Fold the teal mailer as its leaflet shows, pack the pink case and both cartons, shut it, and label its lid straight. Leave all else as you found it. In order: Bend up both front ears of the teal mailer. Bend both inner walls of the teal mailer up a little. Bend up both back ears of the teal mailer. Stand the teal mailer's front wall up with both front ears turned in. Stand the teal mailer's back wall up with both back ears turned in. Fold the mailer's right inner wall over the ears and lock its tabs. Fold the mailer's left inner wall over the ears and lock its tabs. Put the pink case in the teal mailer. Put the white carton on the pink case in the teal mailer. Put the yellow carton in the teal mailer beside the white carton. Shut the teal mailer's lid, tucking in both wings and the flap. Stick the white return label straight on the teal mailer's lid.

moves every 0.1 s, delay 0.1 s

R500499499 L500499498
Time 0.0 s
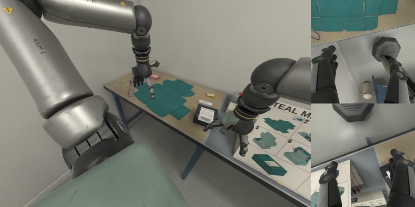C541 R573601310500600500442500582126t500425645i523574647m500574647r477574647e591512238 L485579368499600500558500419126t500576645i523426647m500426647r477426647e426494323 E555541

R500498498 L500497498
R500494498e499495501 L500493499e501494502
R499488498e499489501 L499488499e501489502
R499482499e499484502 L499483498e501484502
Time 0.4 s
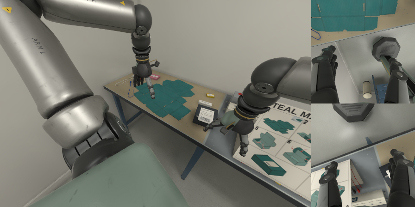C541 R573601309500600500442500582126t500425645i523574647m500574647r477574647e590512238 L485579368499600500558500419126t500576645i523426647m500426647r477426647e426494322 E555541

R500478499e499481501 L500478498e502480501
R500474499e498478501 L500474499e503477499
R500475498e498479501 L500475498e502478500
R499478498e499480501 L500477498e501479501
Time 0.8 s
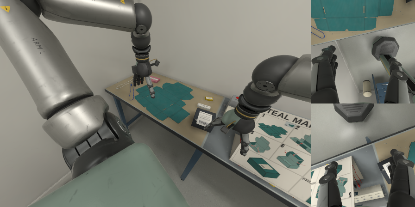C541 R573599310500600500442500582126t500425645i523574647m500574647r477574647e590511238 L485577368499600500558500419126t500576645i523426647m500426647r477426647e427493322 E555541

R499480498e499481502 L499479499e501480502
R500480499e499481502 L499480499e501480502
R500479499e499480501 L500479498e501480502
R500479498e499480501 L500478498e502480501
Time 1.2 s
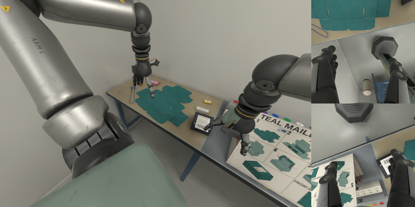C541 R573599310500600500442500582126t500425645i523574647m500574647r477574647e590511238 L485577368499600500558500419126t500576645i523426647m500426647r477426647e426493322 E555541

R500479498e499481501 L500479498e502480501
R500481498e500482502 L500481498e501481502
R499480499e500481502 L500480499e501480502
R499480499e499481502 L499479499e501480502
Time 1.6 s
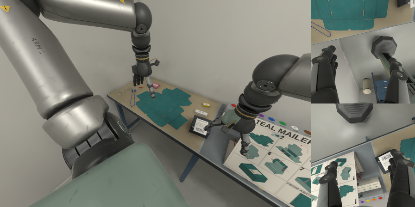C541 R573599310500600500442500582126t500425645i523574647m500574647r477574647e590511238 L485578368499600500558500419126t500576645i523426647m500426647r477426647e427493322 E555541

R500478499e499480501 L499478498e501480501
R500479498e499480501 L500479498e501480502
R500479498e499480501 L500479498e502480502
R500479498e499481502 L500479498e502480502
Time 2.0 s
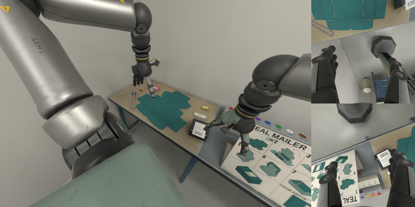C541 R573599310500600500442500582126t500425645i523574647m500574647r477574647e590511238 L485577368499600500558500419126t500576645i523426647m500426647r477426647e426493322 E555541

R499479498e499481502 L500479498e502480502
R499481498e500482502 L500480499e501480502
R500485498e500483503 L499484498e500482504
R500490499e500488503 L499490498e500487504
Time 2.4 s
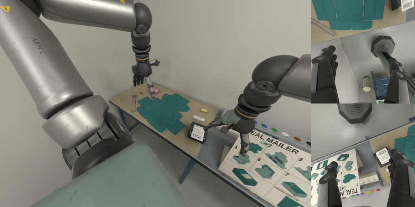C541 R573600309500600500442500582126t500425645i523574647m500574647r477574647e590512238 L485578368499600500558500419126t500576645i523426647m500426647r477426647e426494322 E555541

R499495499 L500495499e501495503
hold
R500498498 L500498498
hold
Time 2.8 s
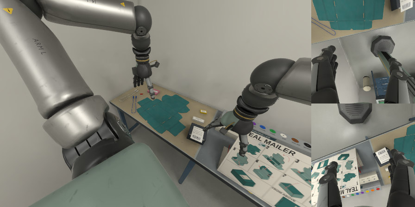C541 R573601310500600500442500582126t500425645i523574647m500574647r477574647e590512238 L485579368499600500558500419126t500576645i523426647m500426647r477426647e426494322 E555541

hold
hold
L499499498
L498500499500497499500
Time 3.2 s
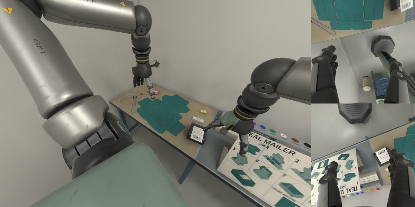C541 R573601310500600500442500582126t500425645i523574647m500574647r477574647e591512238 L485579368499600500558500419126t500576645i523426647m500426647r477426647e426494322 E555541

L497502499500494499500
L496504499499492498500
L495507499498489498500
L495509500498486497500
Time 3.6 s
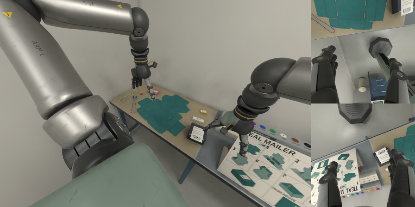C541 R573601310500600500442500582126t500425645i523574647m500574647r477574647e591512238 L484582368502600498568497427126t500576645i523426647m500426647r477426647e423497323 E555541

L495511500498484497500
L494513499497482496500
L495516498496479496500
L496519497495477496500
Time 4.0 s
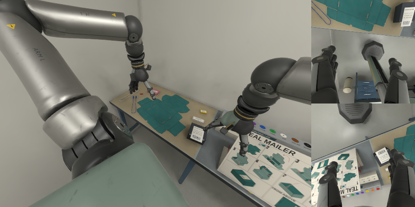C541 R573601310500600500442500582126t500425645i523574647m500574647r477574647e591512238 L482588369509599495585490449126t500576645i523426647m500426647r477426647e417504325 E555541

L498521496494476497500
L500523495492475497500e488527512
L503525494491473497500e488531513
L507527492490472498500e490533514
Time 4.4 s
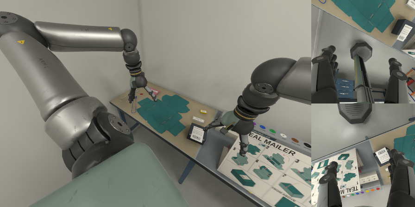C541 R573601310500600500442500582126t500425645i523574647m500574647r477574647e591512238 L482599367517598488597481487126t500576645i523426647m500426647r477426647e411516329 E555541

L510527490490472499500e493533515
L513528488489472499500e496534515
L517528486488472500500e499534516
L520527485487473502500e503534518
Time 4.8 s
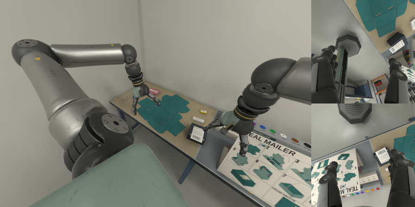C541 R573601309500600500442500582126t500425645i523574647m500574647r477574647e591512238 L488612363525595481593482531126t500576645i523426647m500426647r477426647e409531335 E555541

L523526483487473503500e508534519
L526525481487474504500e510533519
L528523480487475505500e513530519
L529521479487476507500e518527521
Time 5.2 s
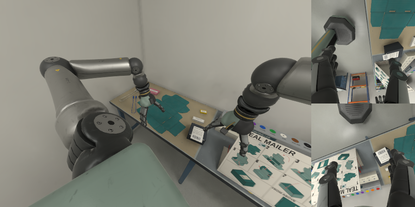C541 R573601309500600500442500582126t500425645i523574647m500574647r477574647e591512238 L500623355528592472574498567126t500576645i523426647m500426647r477426647e413544343 E555541

L529518479488477508500e521525521
L529516479490478509500e524522520
L528514478491479509500e526518519
L525512479492480510500
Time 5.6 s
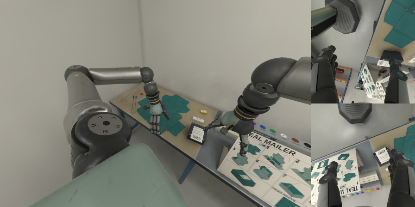C541 R573601309500600500442500582126t500425645i523574647m500574647r477574647e591512238 L512631346526591467546518587126t500576645i523426647m500426647r477426647e422554352 E555541

L524509480493480510500
L522509481495481511500e527508515
L520507484497482511500e528503514
L518505486498483510500e527499513
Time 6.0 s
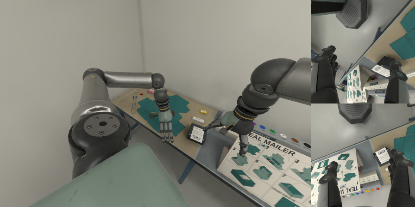C541 R573601309500600500442500582126t500425645i523574647m500574647r477574647e591512238 L522636339521592467516530594126t500576645i523426647m500426647r477426647e435558359 E555541

L515504487499483510500e526497511
L513503490500484509500e525496510
L511503492501485509500e525494508
L508502493502486508500e522492507
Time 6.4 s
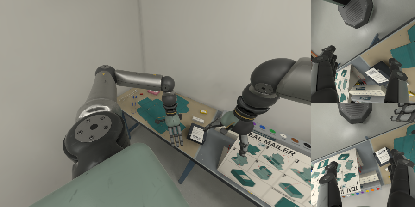C541 R573601309500600500442500582126t500425645i523574647m500574647r477574647e590512238 L528638335515595471488531594126t500576645i523426647m500426647r477426647e446556363 E555541

L507501495503487507500e520492506
L506501497503488506500e519491504
L505500498503490505500e516491504
L504499499503491504500e513493503
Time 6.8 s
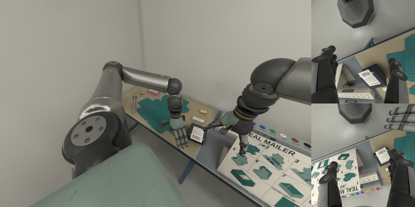C541 R573601309500600500442500582126t500425645i523574647m500574647r477574647e590512238 L531639334511597478468524592126t500576645i523426647m500426647r477426647e453552365 E555541

L502500499503492503500e511495501
L501499499502494503500
L501499499502496502500
L501499499501497501500
